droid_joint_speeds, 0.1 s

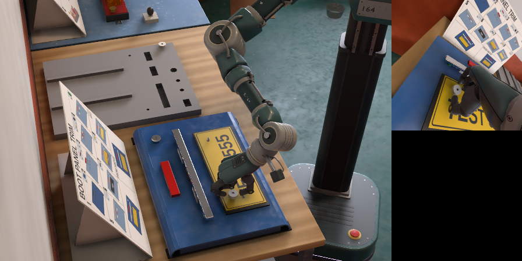R joints 51 41 -72 84 29 -94 111, 566 -281 48, -4 -1 -100, 36 -93 -1, 19, tips 17 23 107, 17 70 107, 6 44 73, -10 41 64, -22 40 57. Torso joints 759. Base. Camera 1623 -112 1271, -71 -18 -68, -26 97 1

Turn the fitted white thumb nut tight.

[0.00, 0.59, -0.26, 0.42, -0.07, 1.42, -1.48, 0.80, 0.000, 0.000, 0.000, 0.000, 0.000, 0.000, 0.000, 0.000, 0.000, 0.000, 0.000, 0.000, -0.003, 0.001, 0.017, -0.001, 0.000, 0.000, 0.00]
